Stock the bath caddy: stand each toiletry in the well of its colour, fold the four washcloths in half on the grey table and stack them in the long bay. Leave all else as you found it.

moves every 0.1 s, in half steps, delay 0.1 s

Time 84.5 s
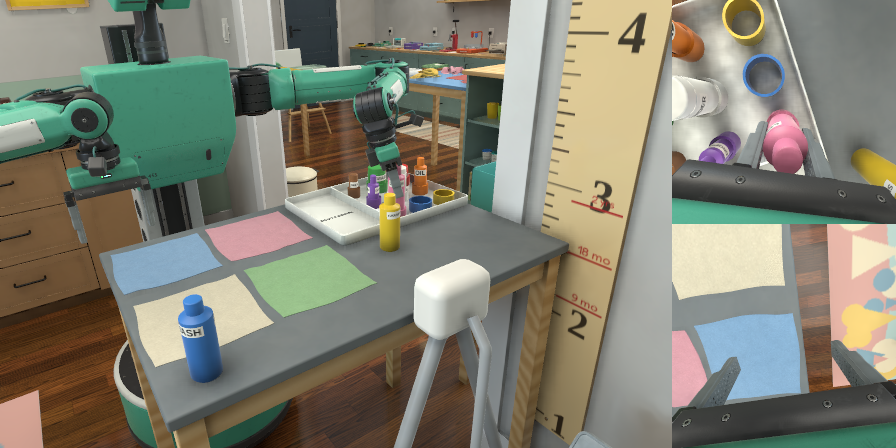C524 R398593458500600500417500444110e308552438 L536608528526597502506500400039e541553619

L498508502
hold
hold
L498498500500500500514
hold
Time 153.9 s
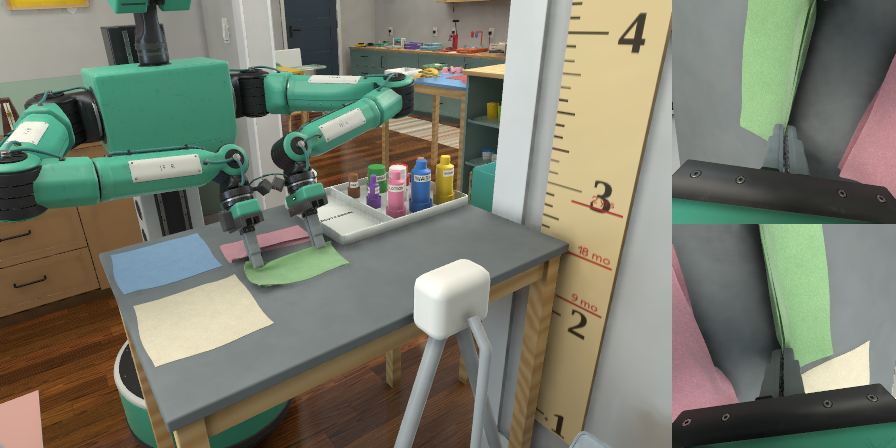C524 R460620468525588460546453425002e370561438 L489620486524588459454547575003e539556576

R498480500511500508500 L500482500513500507500
R496480499511500506500 L500480502513500507500
R498480502511500506500e496486497 L498480502511500506500
R498480502511500506500 L498480502511500506500e496482489
R498480500511500508500e502492500 L500480502511500506500
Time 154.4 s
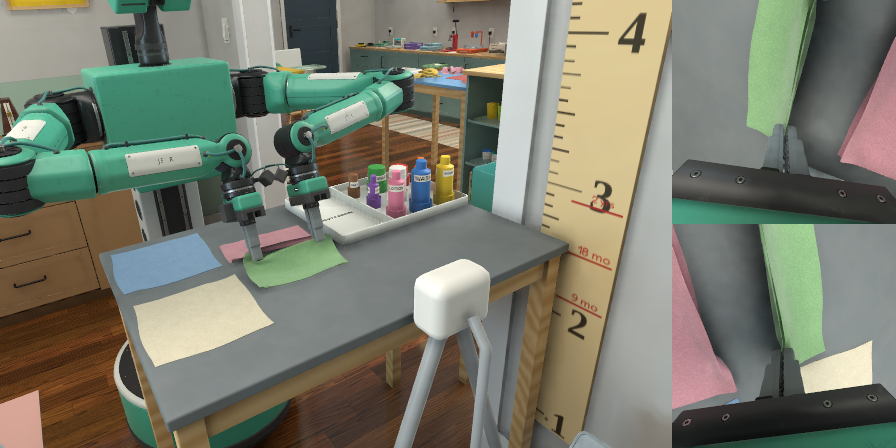C524 R460615468519593469548464420002e369558438 L489616486518593469452536580003e538553575

R498480500513500507500 L500478502511498506500
R496484501513500507500 L498484502513498507500
R496476499511502506500 L498476500511500506500
R496478501511500508500 L498478502511500506500
R498478502511500508500 L497476504513500507500
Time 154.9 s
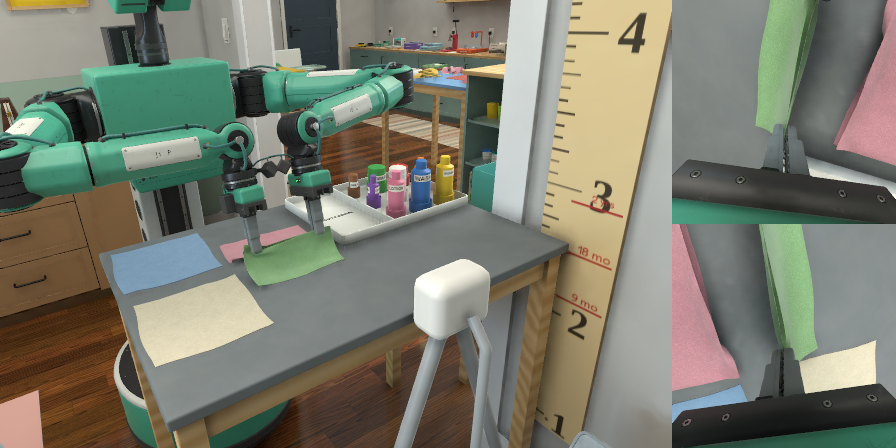C524 R459610468513597480550476417002e369557438 L489611486512597479449524583003e537550573

R498476502511500506500 L499478504513500507500e494482489
R498476502511500506500 L499476504511500506500e494484489
R495476503511500506500 L498476502511500506500
R497474504511500506500 L498474502511500506500
R498476502511500508500 L497476504511500506500
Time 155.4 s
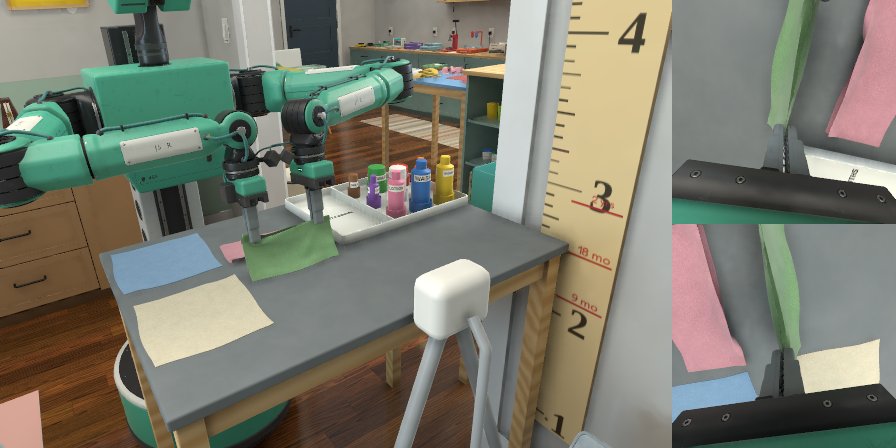C524 R459604469506599491552489415002e370555438 L489605487505599491448510585003e536546570

R498476502511500508500 L497476504511500506500
R497480504511500506500 L497480504511500504500
R496484501507500506500 L498482502509500504500
R496490501504500503500
hold
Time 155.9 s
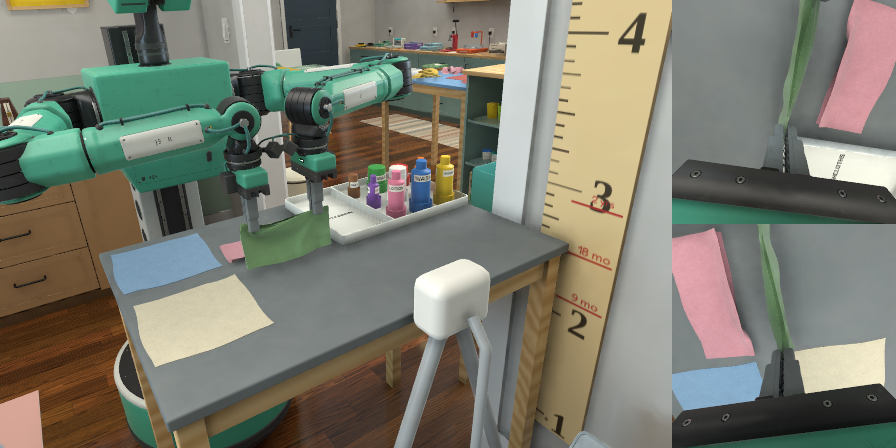C524 R459599469500600499552499415002e371554439 L489600487500600499448501585003e535544568

hold
hold
hold
hold
hold
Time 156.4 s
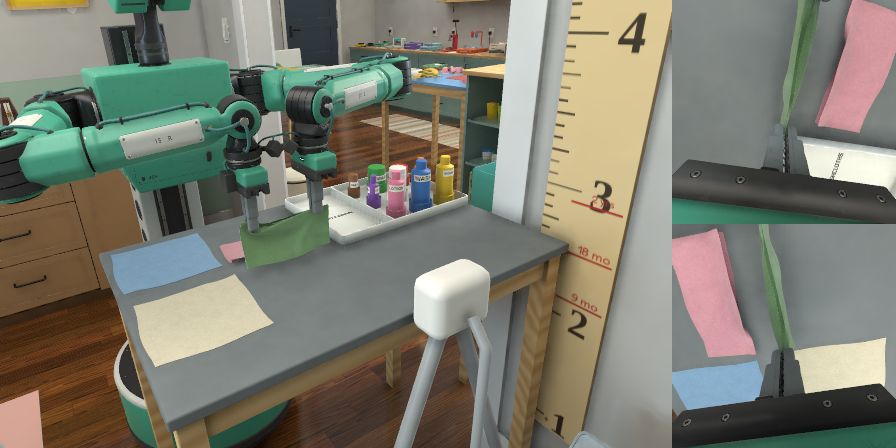C524 R459599469500600500552500415002e371554439 L489599487500600500448500585003e535544568

hold
hold
hold
hold
R501506496502502502500 L500504498502500500500
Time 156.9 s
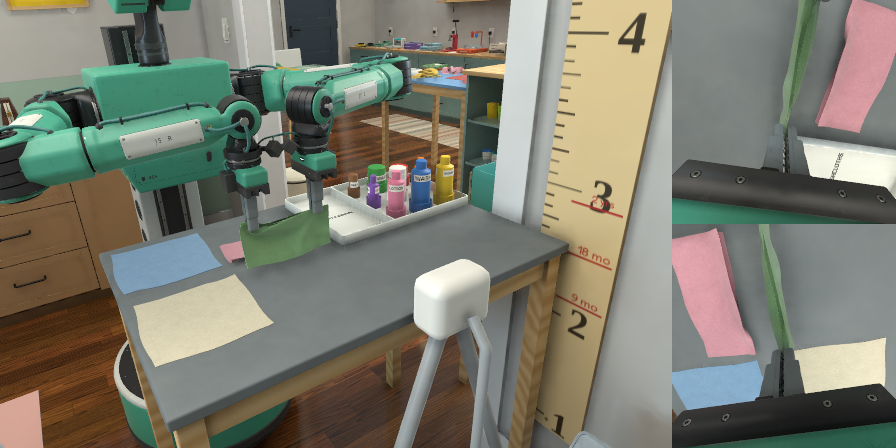C524 R459599469500600500552500415002e371554439 L489599487500600500448500585003e535544568

R502512492505502503500 L504510493505500503500
R504516489507500504500 L506514489507500504500
R507514485507500504500 L507516487507500504500
R508512481507500506500 L509514484507500506500
R511512478509500506500 L513512478509500506500
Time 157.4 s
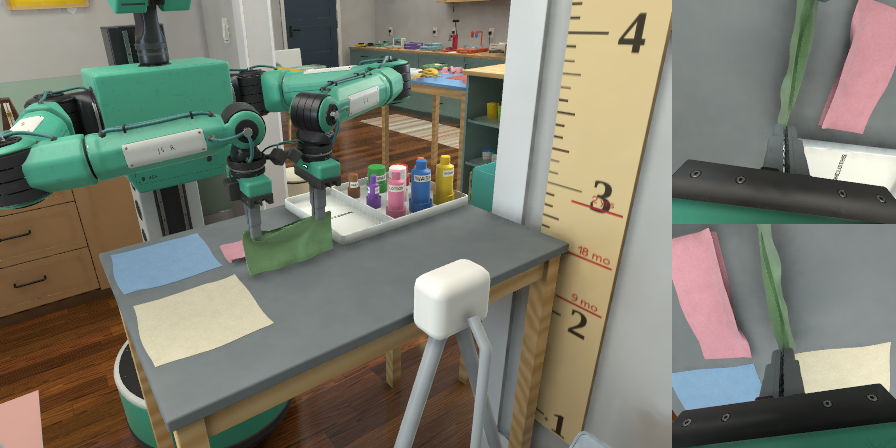C524 R461602467498600505552505415002e373556439 L490603485497600505448495585003e535546565

R513512476509500506500 L515510477511500504500
R513512474509500506500e519506508 L515510477511500504500
R513510474509500506500e521502508 L513510474509500506500
R513510476509500506500 L515510477509500506500
R513512476509500506500 L515512477509500506500
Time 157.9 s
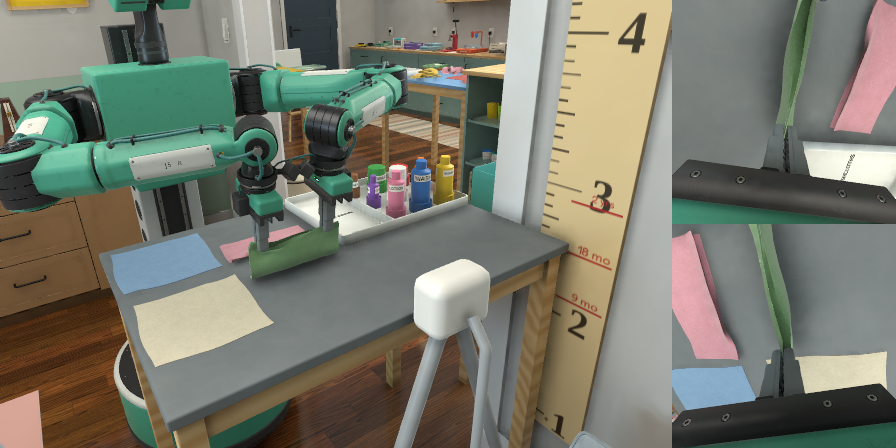C524 R465606459491599515551517416002e378558441 L495606477491598515449483584003e531549557

R513510474509500506500 L515510475509500504500
R511512476509500506500 L513512476509500504500e479506463
R511512478509500506500 L513512478509500504500
R510514480509500506500 L512512480509500506500
R510516482509500506500 L510514482509500506500
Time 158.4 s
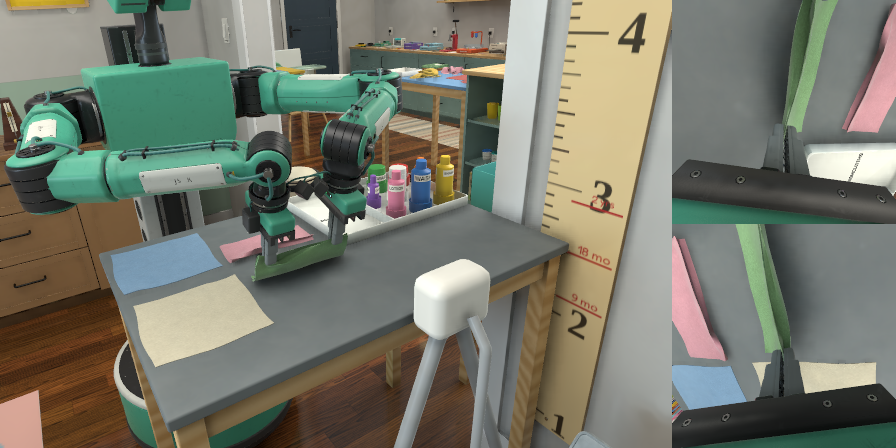C524 R469609453486596523550527418002e383561444 L499610471486596523450473582003e527551550

R508518481509500506500 L512516482509500504500
R508516481509500506500 L509518484509500504500
R508516483509500506500 L509518484509500506500
R507518485509500506500 L509518486509500506500
R508518483509500506500 L509516486509500504500
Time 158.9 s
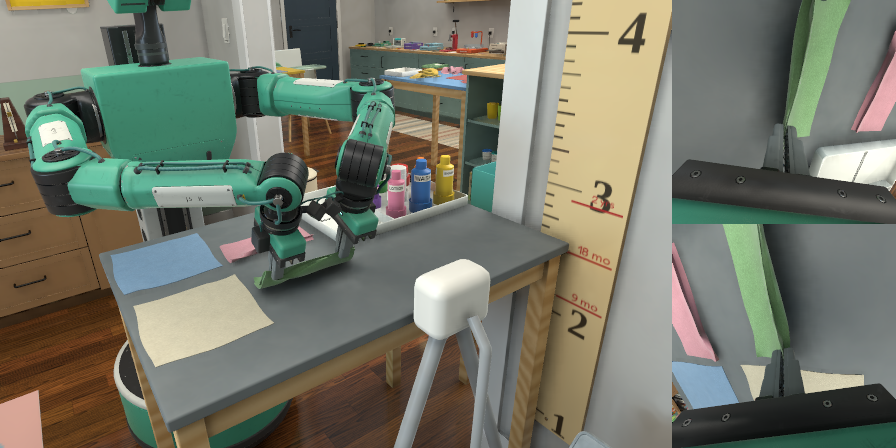C524 R472614448481593532548537421002e390564448 L502615466480593531452463579003e522555542

R508518483509500506500 L509516486509500504500
R508516483509500506500 L509516484509500504500
R508516483509500506500 L509518486509500504500
R507514487507500506500 L509514487509500504500
R504512491505498505500 L506510489507500504500
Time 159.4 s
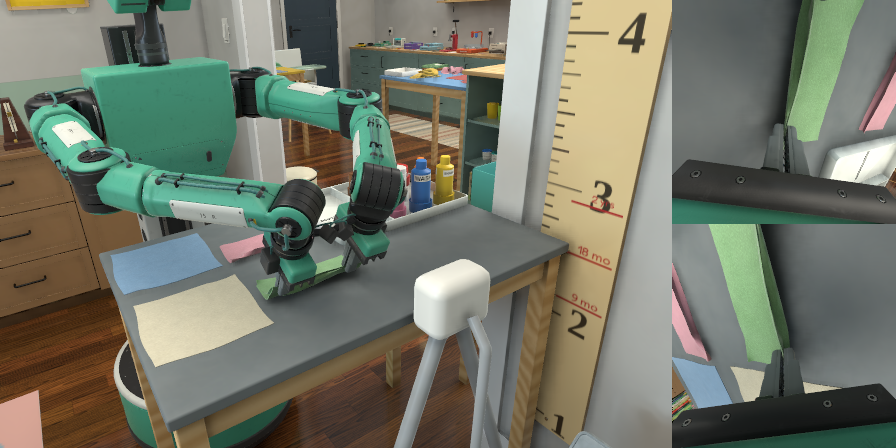C524 R475620443476588542545548425002e404566458 L505620461475588540454452575003e512560531

L503504496
L500502502
hold
hold
R496498501498502500511 L500496500498502498510
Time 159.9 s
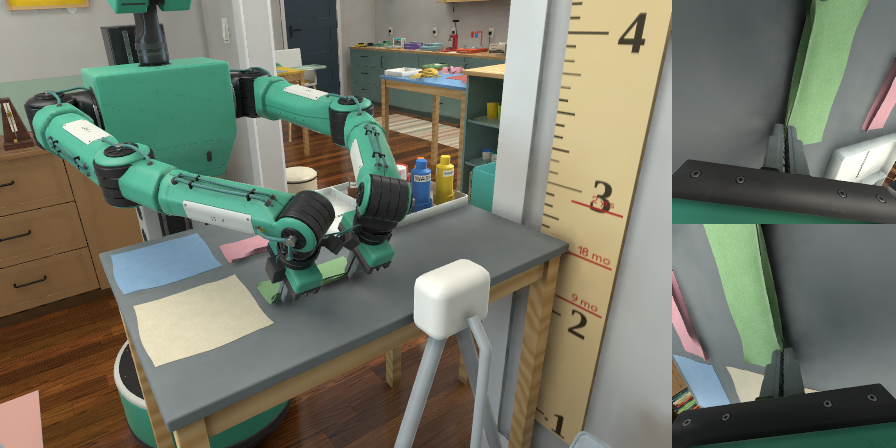C524 R476621442474587543545550426002e407566461 L505622460473587542455450574003e509562529

R496496501496500497522 L500492500496502497521
R498494498493500496500 L500492498495500497500
R501494494491500496500 L501494494493500494500
R503494496493500494500 L501496494493500494500
R500494498493500494500 L501494496493500496500
